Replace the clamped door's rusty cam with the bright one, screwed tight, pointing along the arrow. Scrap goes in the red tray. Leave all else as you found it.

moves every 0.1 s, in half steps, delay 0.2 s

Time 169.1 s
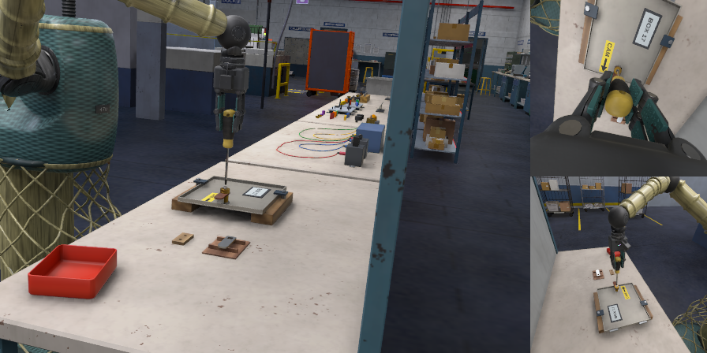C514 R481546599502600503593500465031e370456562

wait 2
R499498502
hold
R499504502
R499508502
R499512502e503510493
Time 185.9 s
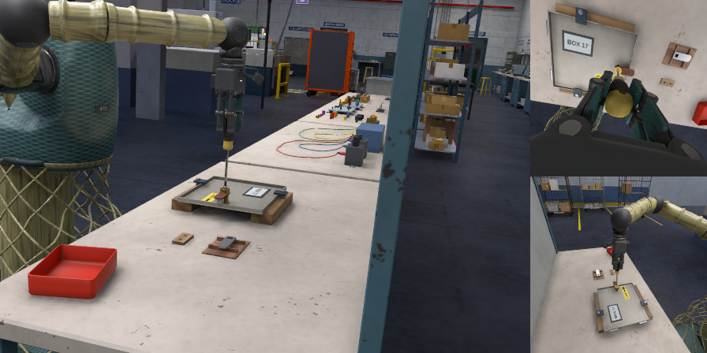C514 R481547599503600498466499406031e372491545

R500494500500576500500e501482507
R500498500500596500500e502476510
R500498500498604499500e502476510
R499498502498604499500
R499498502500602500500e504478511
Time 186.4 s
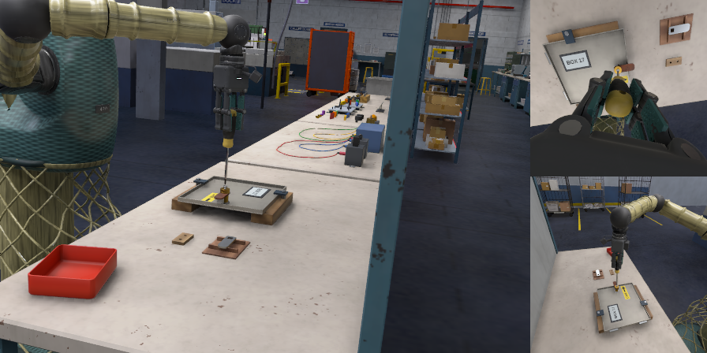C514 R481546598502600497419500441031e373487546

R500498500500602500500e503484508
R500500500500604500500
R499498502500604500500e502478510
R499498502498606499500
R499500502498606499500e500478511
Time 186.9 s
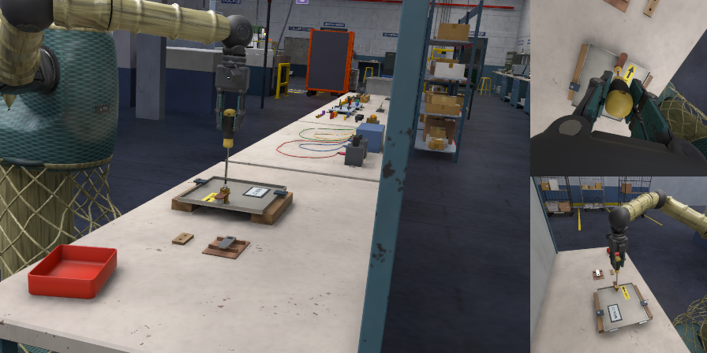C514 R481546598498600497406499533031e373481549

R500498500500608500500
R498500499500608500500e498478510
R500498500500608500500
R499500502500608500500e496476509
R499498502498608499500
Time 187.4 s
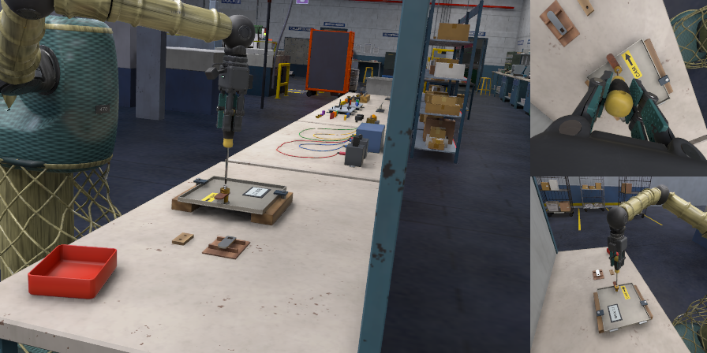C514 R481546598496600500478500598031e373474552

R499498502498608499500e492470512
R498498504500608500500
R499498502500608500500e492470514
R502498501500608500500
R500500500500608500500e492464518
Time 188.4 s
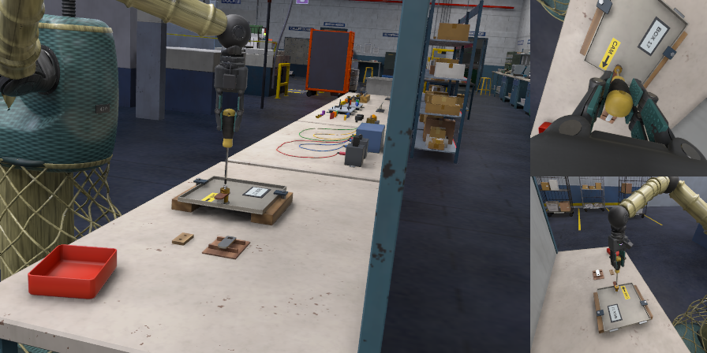C514 R481546599501600503598500478031e370455562

hold
hold
R500502500
R500508500
R500512500
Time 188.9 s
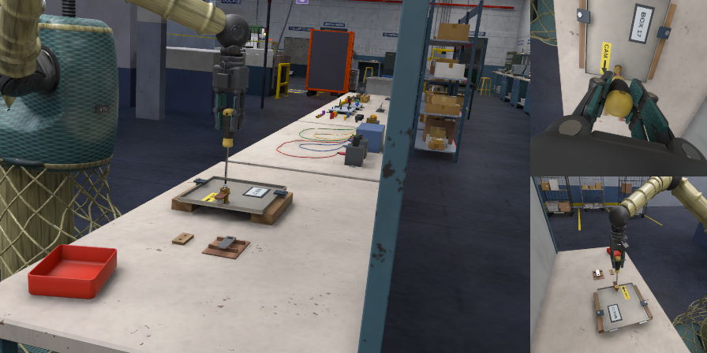C514 R481546599502600503592500461031e370454563

R500512500500496500500
R500506500498474499500e501516487
R500506500498446499500
R501506498500418500500e504536476
R501506498500400500500
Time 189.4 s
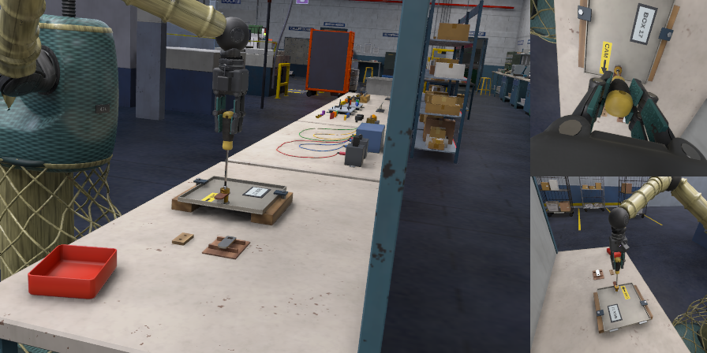C514 R481547599502600503597499474031e370457561

R498506499500392500500e505544474
R500506500500390500500
R501506498500390500500e507542479
R501506498502390501500
R501506498502390501500e506540481
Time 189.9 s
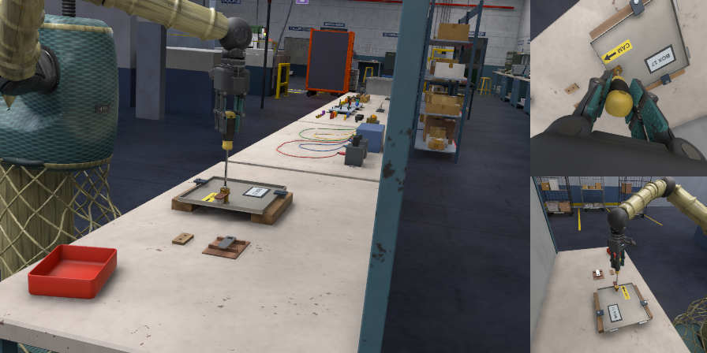C514 R481547599498600503578500563031e372467555

R500506500500392500500
R500506500500390500500e505534485
R501506498500390500500
R501506498502390501500e504532486
R503506499502390501500
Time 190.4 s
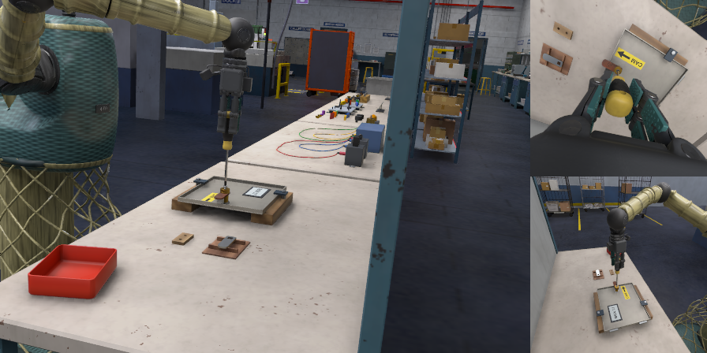C514 R481547599496600499487500599031e373475552

R502506501500390500500e501530487
R502506501502392501500
R500506500502392501500e498530486
R500506500502394501500
R500506500502394501500e498532486
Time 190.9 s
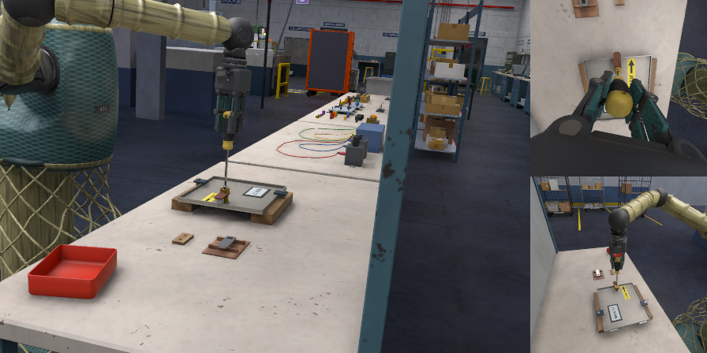C514 R481547599498600496409500542031e374482549

R502506501502396501500
R502506501502396501500e497528488
R500506500500394500500
R499506502500394500500e494526489
R500506500502394501500
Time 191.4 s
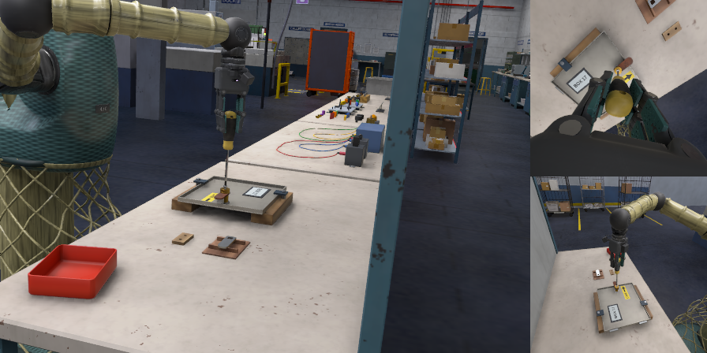C514 R481547599502600496414499449031e373488546

R502506501501394503500e498526490
R502506501499396502500e501526492
R499506502500402500500
R500506500502416501500e497522492
R500506500502438501500
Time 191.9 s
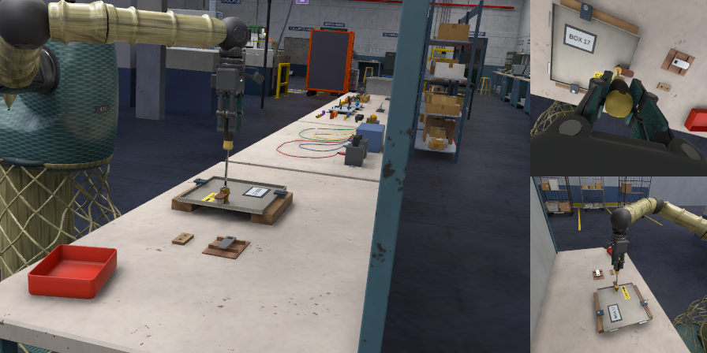C514 R481547599504600499494499400031e372493544

R500506500500468500500
hold
R500506500500498500500
hold
hold
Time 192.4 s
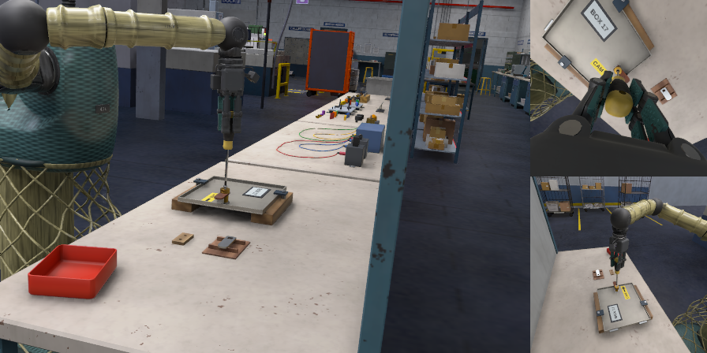C514 R481547599504600500530499405031e372495543

R500492500
R499478497500502500500e498498499
R493472481502510501500
R485476460502522501500
R477490435504534500500
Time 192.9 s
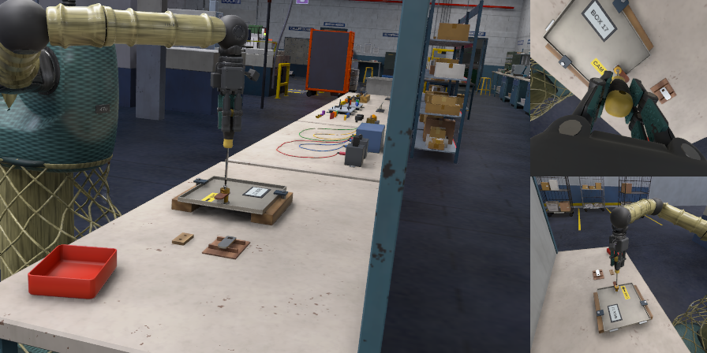C514 R481544598504600501529500404031e371495543

R468504415506544501500e441512471
R465510407508550501500e435520468
R466510406508552501500e438520472
R465510407505550502500e438514476
R464512409505548502500e439512479
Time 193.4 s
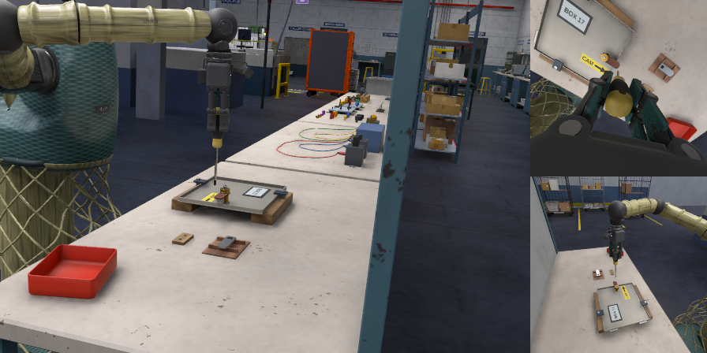C514 R473544578504600505492506401031e355497536

R467518408506548501500e441518480
R466526410508546501500e445522482
R466538414508540501500e448526483
R467544417508536501500e452528485
R470548430508530501500e457528487
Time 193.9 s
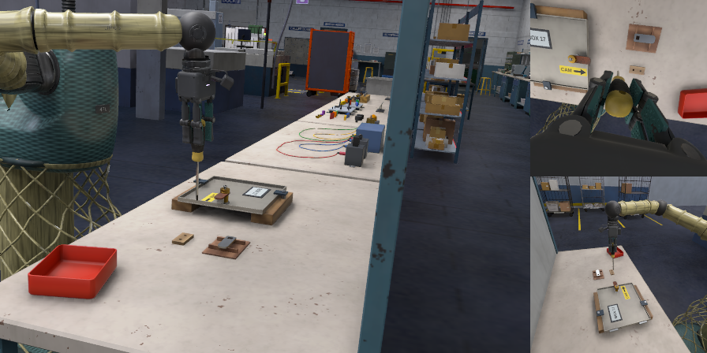C514 R464549552506599511449512415031e340503531

R475548438508524501500e469524490
R479542453505518502500e475522493
R486530467504512502500
R494514484502506501500
R499502497500502500500
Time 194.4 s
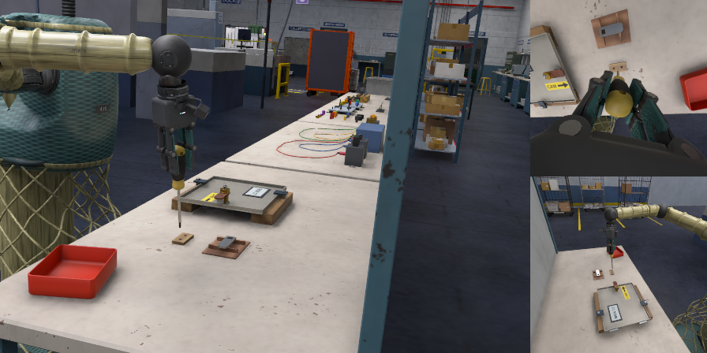C514 R457562535508598516430517430031e331509528

hold
hold
hold
R501500503
R504504502
R505506502
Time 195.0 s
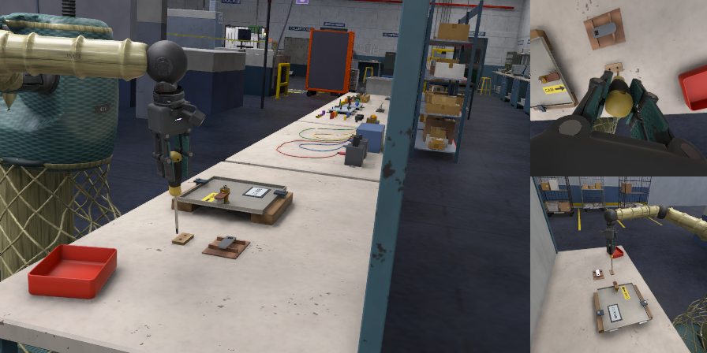C514 R456563534508598517429517432031e331509528

R506508501
R504508500
R504508500501500498500
R506508501
R504508502
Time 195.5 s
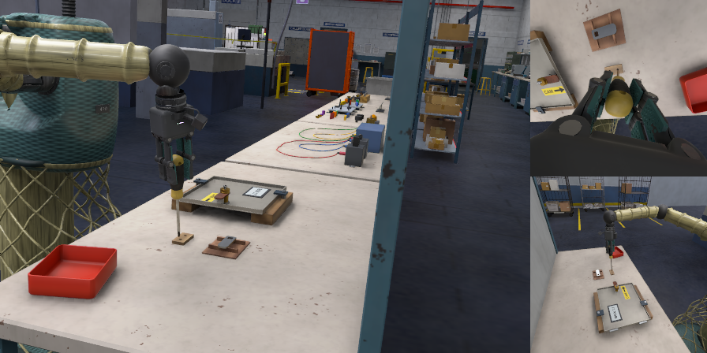C514 R457565534508598517429517431031e332510528

R503510503
R500510504
R500510504
R501510503
R499498502
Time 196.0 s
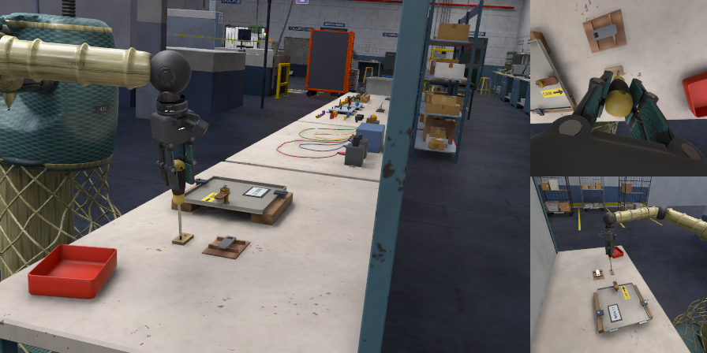C514 R458568534508598517429518432031e333511528

hold
hold
hold
hold
hold
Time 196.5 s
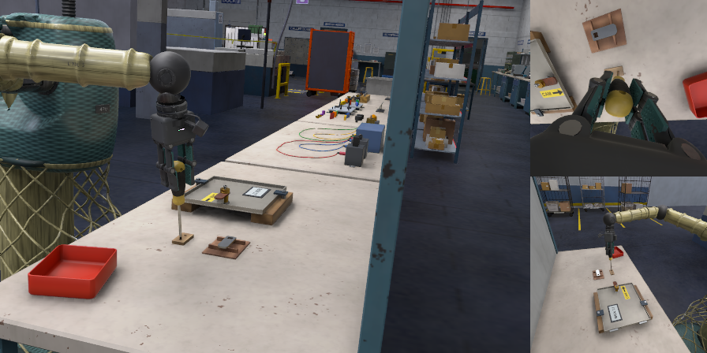C514 R458568534509598517429518432031e333510528

R502500501500500500513
hold
hold
hold
R499498502500500500518
hold
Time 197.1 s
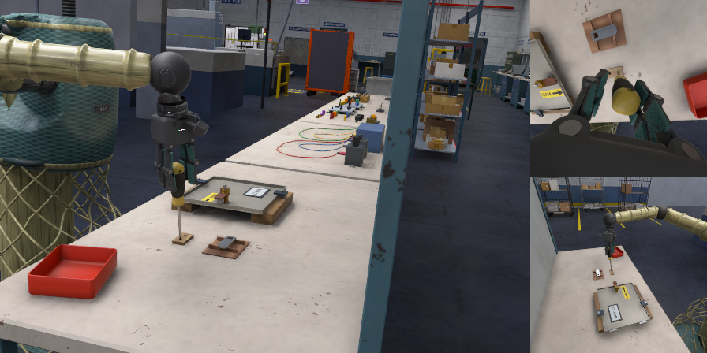C514 R458568534509598517429518432044e333510528

hold
hold
R500498500
R498480495
R497456488
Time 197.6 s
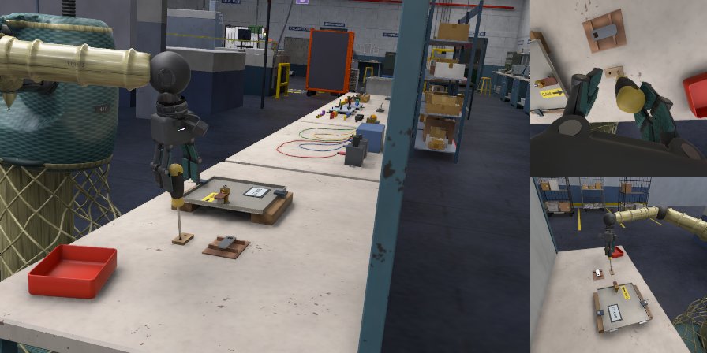C514 R458568534509598517429518432062e333510528

R494430480499502502500
R494414480499504502500e500472504
R504428515490520507500e512468508
R518460563481538513497e534460513
R530490595477546516500e550464516
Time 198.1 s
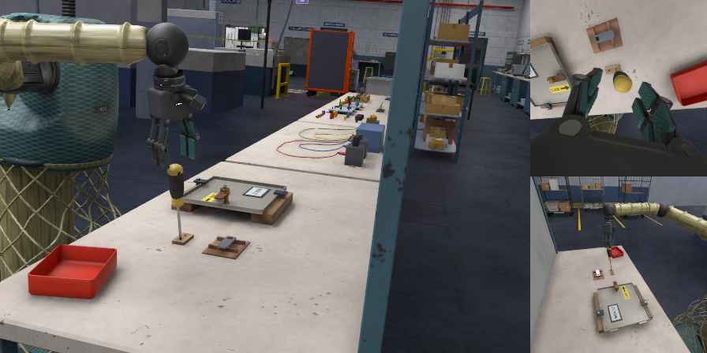C514 R457551531508599514424515436062e333504529

R532514604483546514495
R533534601490542508500
R532546594497538503495e551494514
R529550590500534500500e550508512
R531552591500532500495e551510512
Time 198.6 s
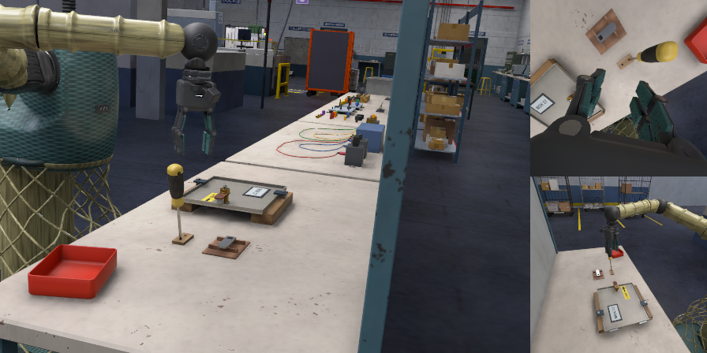C514 R466556557500600500404500471048e347497534

R533550592500532500500e554506516
R532552594501534498495e555506518
R530552593501534498500e559510520
R530550588501534498495e562508524
R531550587501532498500e563508526
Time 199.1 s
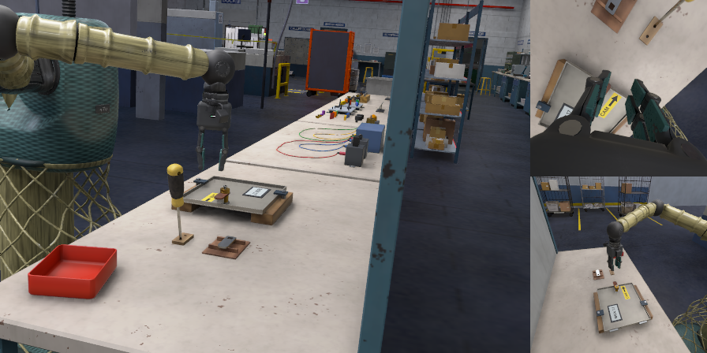C514 R474570581500600500400500502038e363499538

R529546581500530500500e560510527
R523538570500524500500e550506525
R517526549501518498500e536506518
R509512528503510499500
R502504510502504501497
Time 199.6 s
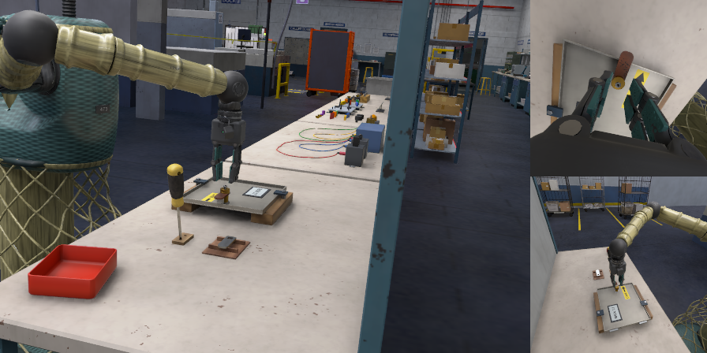C514 R482582601500600499404500527032e378501545

R500500500500500500497
R500498500500500500497
hold
hold
R500500500
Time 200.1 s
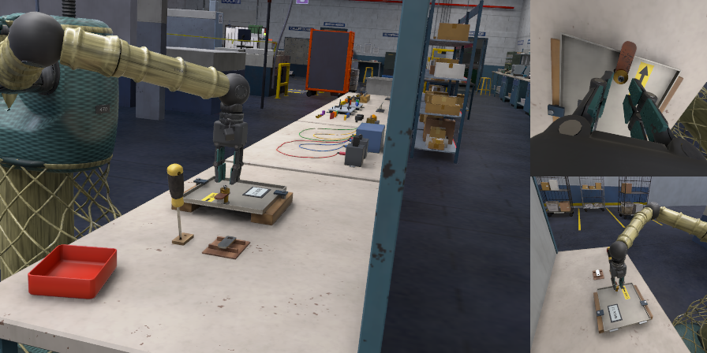C514 R482582602500600500404500528029e379501545

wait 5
R500500500
hold
R500500500
R500500500
hold
R500500500500500500488
R500504500
R500508500
R499510502
R499510502
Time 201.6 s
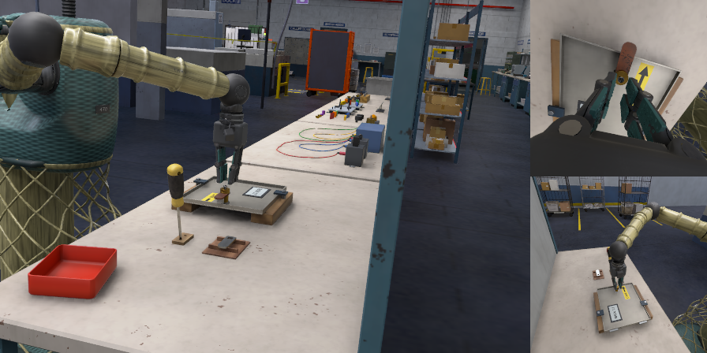C514 R482583602500600500404500528017e379501545

R499510502
R502510501
R502508501
R500506500
R497506501499500497500
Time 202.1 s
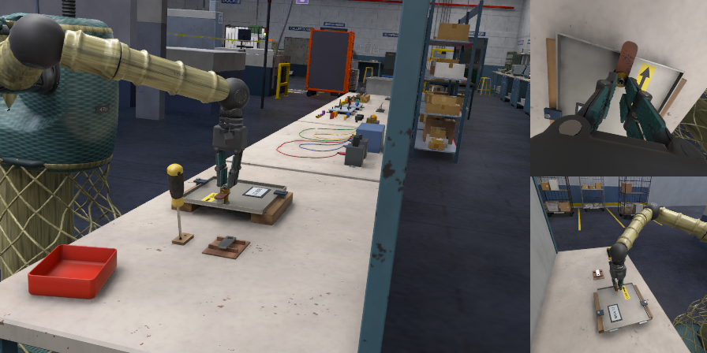C514 R482586602500600500404500528017e379502545

R499506502
R500500500500500500500
hold
hold
hold
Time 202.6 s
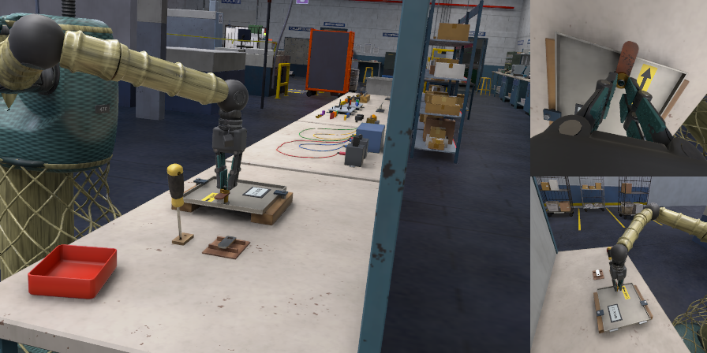C514 R482586602500600500404500528017e379502545

hold
hold
R499498502
R499496502500500500492
R500496500500500500483
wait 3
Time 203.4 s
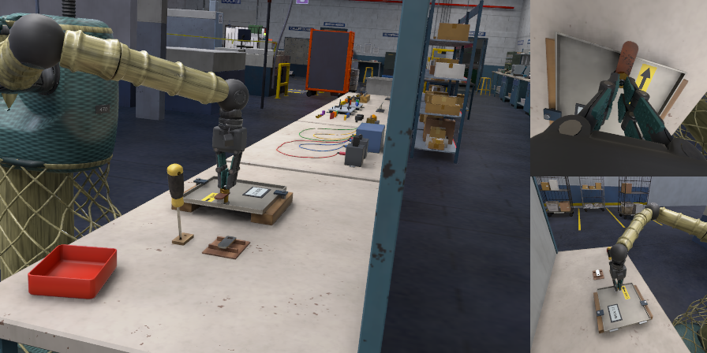C514 R482586602500600500404500528010e379502545

hold
R499500502500492500500
R497498503500476500500
R497498503500466500500
R495498502500464500500e497508497
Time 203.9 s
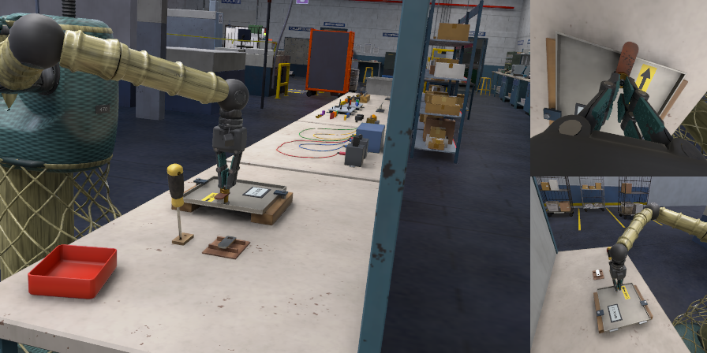C514 R482586602500600500403500524010e379502545

R495498502500464500500
R496498500500462500500
R496496500500466500500
R496494500500474500500e495506496
R497494501500482500500
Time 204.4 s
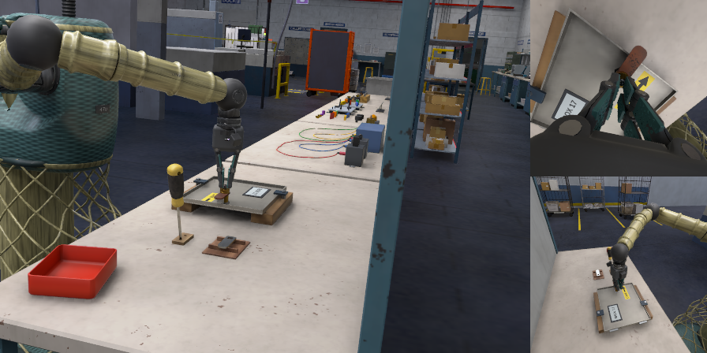C514 R481585602500600500401500489010e378502544

R499492502
R501488503
R501486503
R500490500
hold
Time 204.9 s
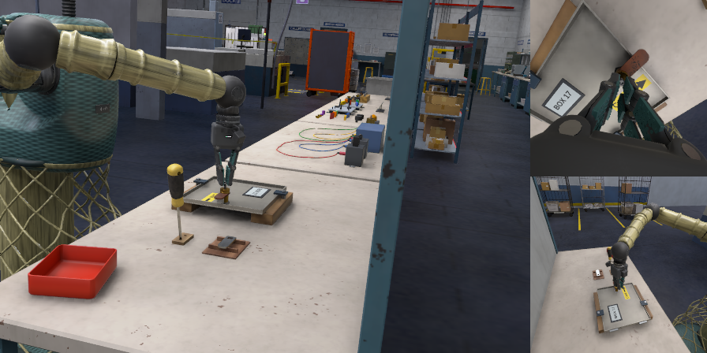C514 R480583602500600500402500479010e377502544

hold
hold
hold
R493492481
R485488456499498502500e468500483
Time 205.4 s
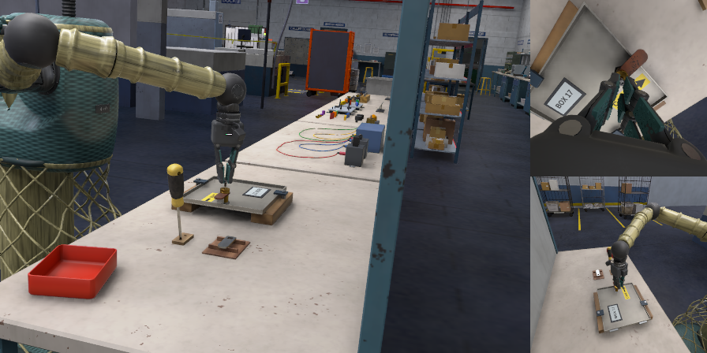C514 R480582602500600500402500479010e377502544

R473492429500494500500e449510472
R465504412500492500500e438514467
R462518404500494500500e435514468
R463530407499496502500e440518473
R465540407e445526475
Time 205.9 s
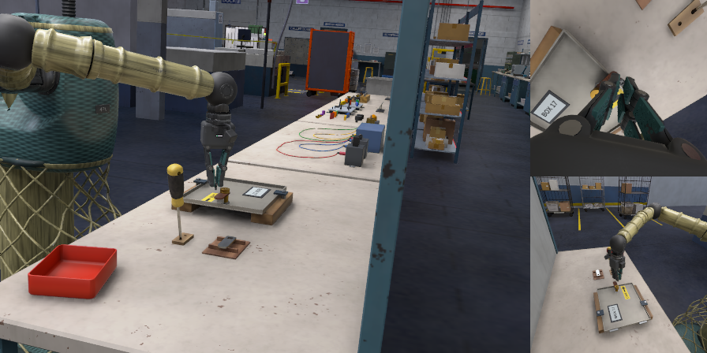C514 R473582583500600500403500474010e363504537

R466546410e445524477
R467546413e452526480
R472542421e459526484
R479534440
R484526458
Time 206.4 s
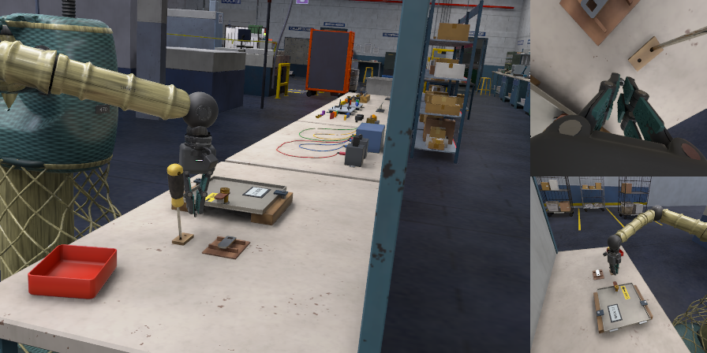C514 R464594559500600500404500474010e349511531

R492510479
hold
R499498502
hold
hold
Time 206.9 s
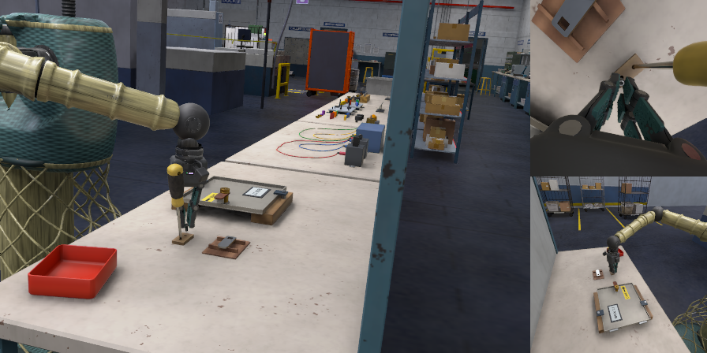C514 R461598553500600500404500474010e346512531

hold
R502498501503500499500
R502500501508500501500
R500502500512500503500
R500502500512500503500
R498502499512500503500
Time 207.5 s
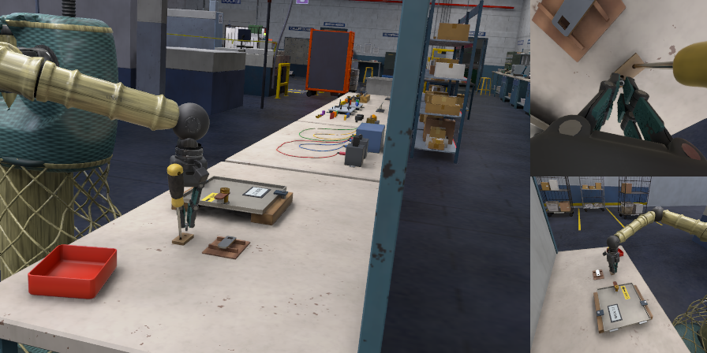C514 R461598553499600504404500474010e346513530

R498502499511500505500
R500500500511500505500
R500500500512500503500
R500500500512500503500
R500500500512500503500
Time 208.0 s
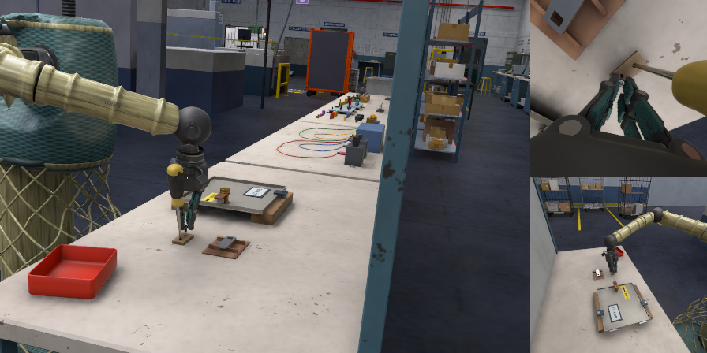C514 R461598552496599514404500473010e347515530

R500504500511500505500
R500506500507500503500
R500508500504500502500
R499506502e498510499
R499508502
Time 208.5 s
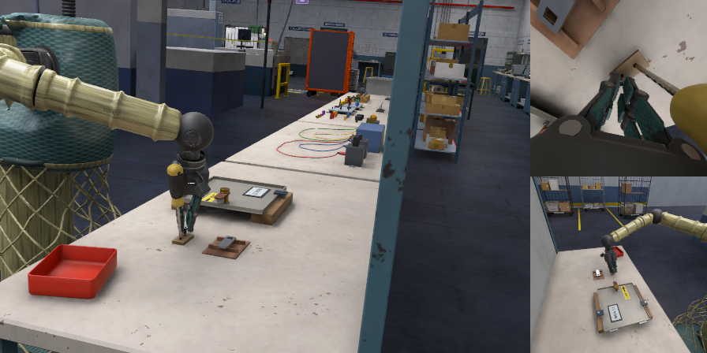C514 R461599552493597523404499473010e348517531

R500500500
R499500502
hold
hold
hold
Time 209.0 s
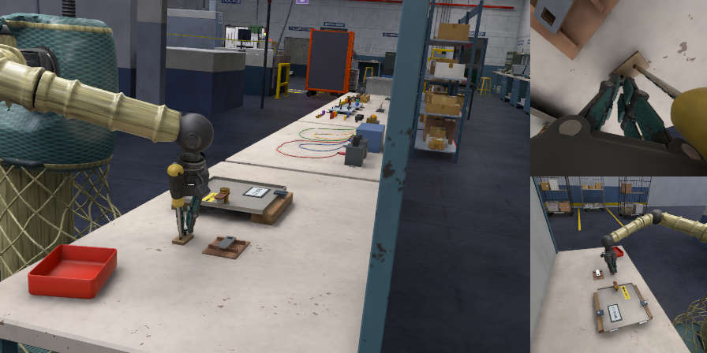C514 R461600552493597524404499473010e348518530

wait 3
R500500500
hold
hold
R501502503
hold
hold
R500500504
hold
R499500502
hold
R498502499
